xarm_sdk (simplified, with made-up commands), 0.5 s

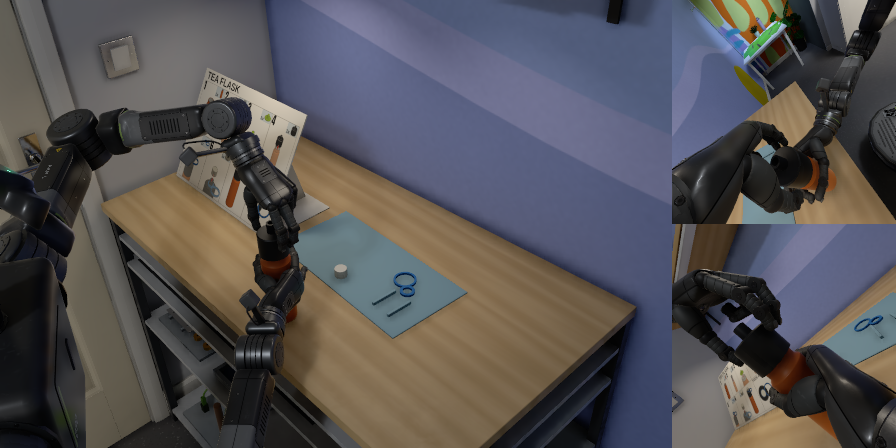R 414 334 115, -19 98 3, 97 19 12, 25, tips 25 39 122, 20 100 125, 3 59 122, -15 66 123, -31 111 98. L 426 299 198, 0 2 -100, -44 90 2, 68, tips 15 -5 124, 24 -87 125, 6 -89 125, -10 -42 58, -22 -41 53. Base. Camera 277 -698 900, 22 79 -57, 95 -31 -6
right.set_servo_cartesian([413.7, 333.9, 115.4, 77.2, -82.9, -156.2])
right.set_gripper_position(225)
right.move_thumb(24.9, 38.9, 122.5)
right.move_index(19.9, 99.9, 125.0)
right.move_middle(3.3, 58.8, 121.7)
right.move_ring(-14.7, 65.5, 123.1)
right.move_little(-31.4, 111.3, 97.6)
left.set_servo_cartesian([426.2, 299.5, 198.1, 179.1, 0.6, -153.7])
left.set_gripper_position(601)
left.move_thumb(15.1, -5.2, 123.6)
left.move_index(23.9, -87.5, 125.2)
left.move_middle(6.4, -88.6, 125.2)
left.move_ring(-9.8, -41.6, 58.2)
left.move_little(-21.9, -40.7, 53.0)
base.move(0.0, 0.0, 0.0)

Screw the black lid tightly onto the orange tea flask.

right.set_servo_cartesian([413.1, 333.9, 115.4, 76.3, -83.0, -155.3])
right.set_gripper_position(92)
right.move_thumb(22.5, 68.8, 109.3)
right.move_index(21.3, 96.6, 126.0)
right.move_middle(4.1, 50.3, 119.0)
right.move_ring(-13.2, 57.2, 121.3)
right.move_little(-31.4, 111.5, 97.6)
left.set_servo_cartesian([425.2, 298.8, 200.2, 180.0, 0.8, -96.4])
left.set_gripper_position(605)
left.move_thumb(15.1, -5.3, 124.5)
left.move_index(23.9, -89.0, 125.2)
left.move_middle(6.4, -87.6, 125.2)
left.move_ring(-9.8, -41.2, 63.2)
left.move_little(-20.9, -39.7, 58.0)
base.move(0.1, 0.1, 0.0)
